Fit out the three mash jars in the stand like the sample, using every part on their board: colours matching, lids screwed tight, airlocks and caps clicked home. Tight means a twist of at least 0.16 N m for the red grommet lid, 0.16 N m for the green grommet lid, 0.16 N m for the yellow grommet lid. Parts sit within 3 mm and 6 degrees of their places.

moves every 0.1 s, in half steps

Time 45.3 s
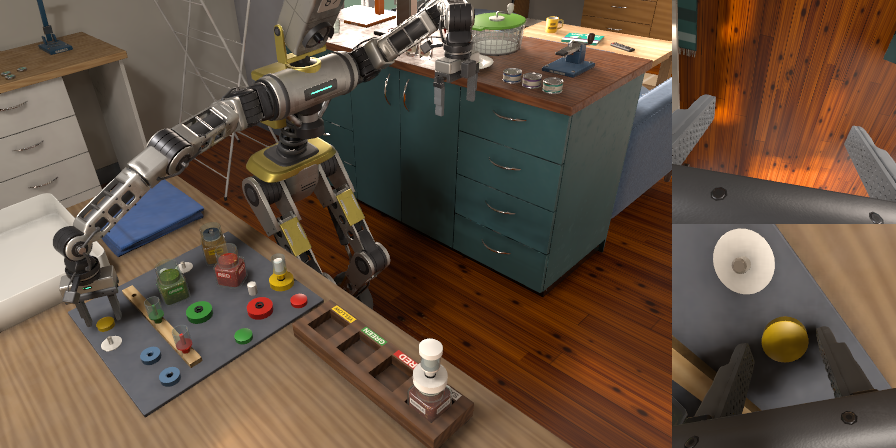C534 R349718490500600500404500473054e393639542 L564643587500600500576500565110e568601659

R500518500
R500512500500500500476
hold
hold
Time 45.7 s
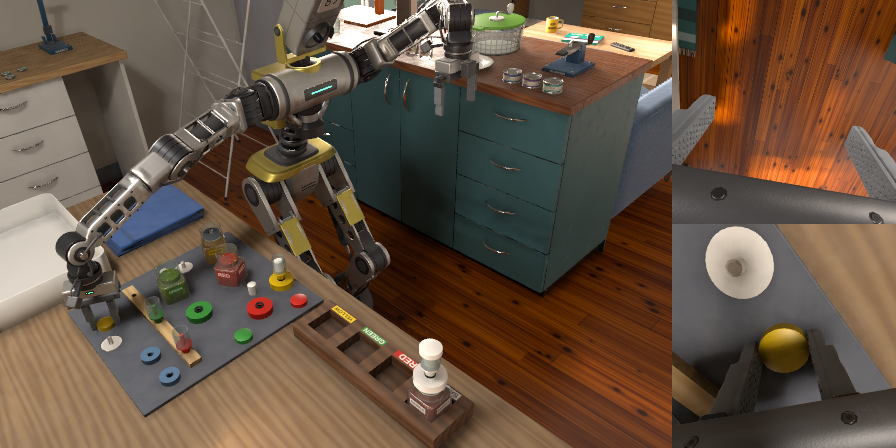C534 R349721490500600500404500473038e393641542 L564643587500600500576500565110e568601659

hold
R500496500
R500478500
R504454502
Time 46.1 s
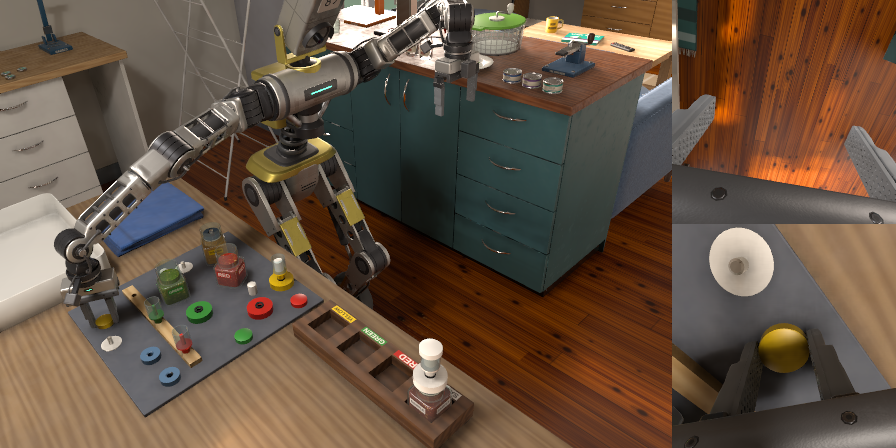C534 R349717490500600499404500473038e393640542 L564643587500600500576500565110e568601659

R516424503500498500500
R530402507502494501500
R554406515502492501500
R577426523500490500500
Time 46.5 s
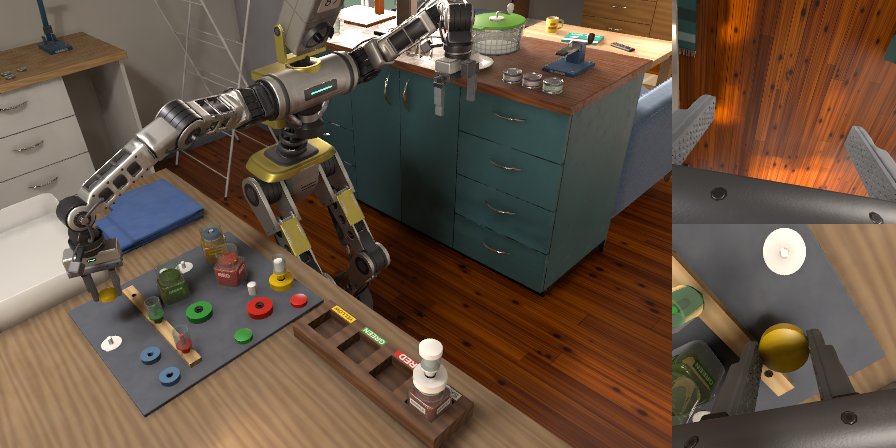C534 R358698493500600499405500468038e403621541 L564643587500600500576500565110e568601659

R601450529500486500500
R616468534502482501500
R624484535502480501500
R628496537503478499500
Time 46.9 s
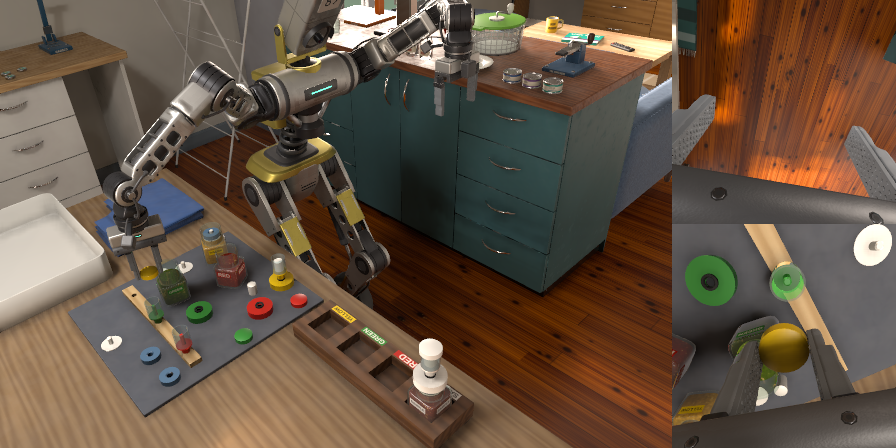C534 R383692500500600499410499456038e424603545 L564643587500600500576500565110e568601659

R628500537503478499500
R628502537503478499500
R628502537501478498500
R626500536500480500500
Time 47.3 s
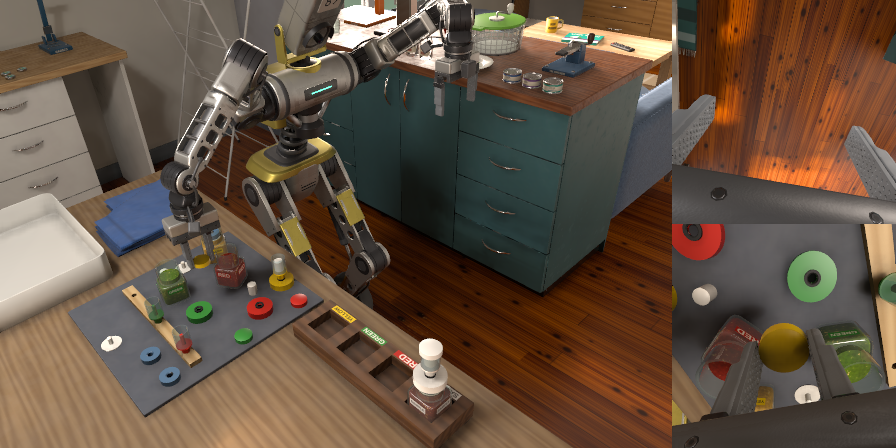C534 R411692508500600499419499442038e442595554 L564643587500600500576500565110e568601659

R624500535500480500500
R627502534501480498500
R624504535501480498500
R616506534500480500500
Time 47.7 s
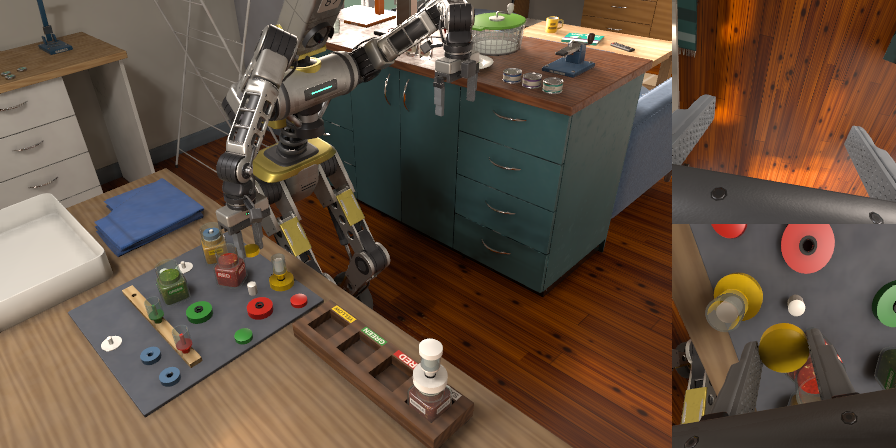C534 R438693516500600499429499430038e459591565 L564643587500600500576500565110e568601659

R591508527502484501500
R560510518503490499500
R530508507
hold
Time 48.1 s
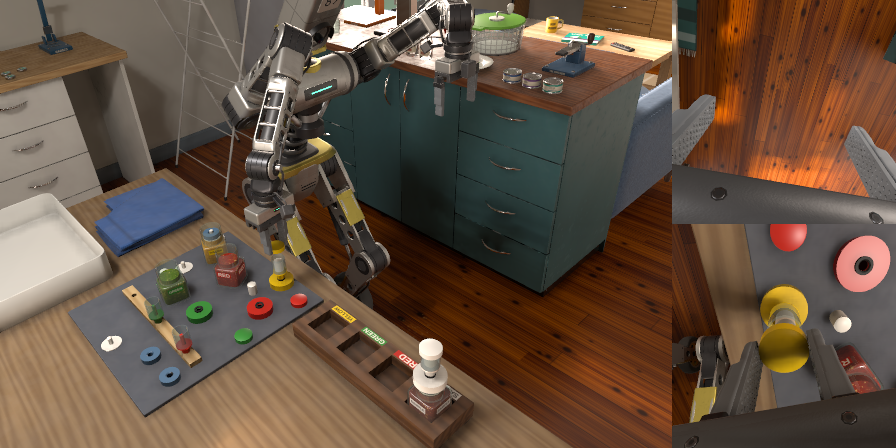C534 R449694519500600500433500426038e467592571 L564643587500600500576500565110e568601659

hold
hold
hold
R498510499
R498520499
